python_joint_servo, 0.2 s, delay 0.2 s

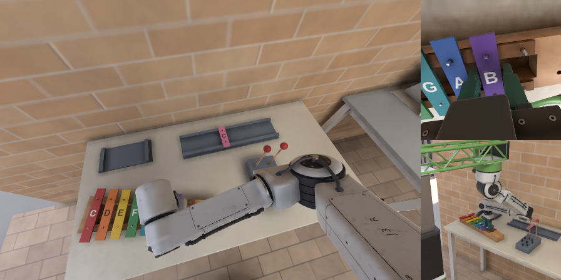R joints 11 53 -113 118 48 -91 111, 566 317 838, 0 0 -100, 6 -100 0, 36. Torso joints 517. Base. Camera 509 198 1422, 51 3 -86, 5 -100 0
arm.servo_j([0.192, 0.927, -1.969, 2.063, 0.829, -1.580, 1.941])
arm.gripper.move(0.036)
torso.move(0.517)
base.move(0.000, 0.000, 0.000)

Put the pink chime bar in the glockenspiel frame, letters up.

arm.servo_j([0.191, 0.959, -1.932, 2.115, 0.874, -1.619, 1.961])
arm.gripper.move(0.042)
